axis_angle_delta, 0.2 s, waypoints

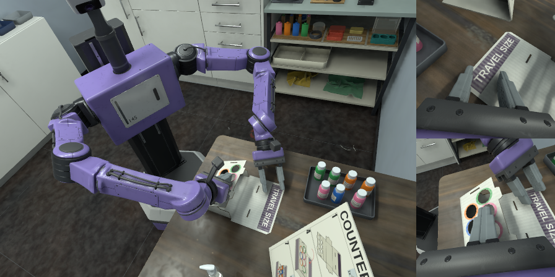R 555 62 95, -31 70 -64, 91 41 0, 0. L 636 175 20, 67 -41 -63, -52 -85 0, 44. Base. Camera 943 -143 777, -61 28 -74, 57 81 -17

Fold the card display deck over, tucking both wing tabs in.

right position: 0.6 0.3 -1.5; rotation: -0.53 -0.08 -0.84 0.3; gripper: 0.0
left position: 0.0 0.0 -0.9; rotation: 0.52 0.85 0.07 1.0
base: 0.0 0.0 0.0
